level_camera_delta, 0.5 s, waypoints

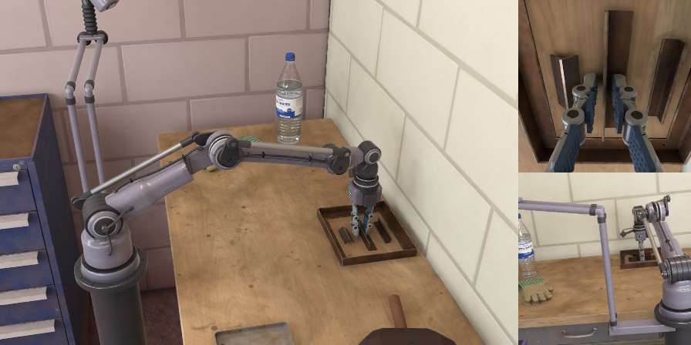R 276 997 1334, 0 100 -1, 98 0 19, 15. Camera 1020, 0 52 85, 100 0 0

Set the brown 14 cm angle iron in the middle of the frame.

R500443496500500500534
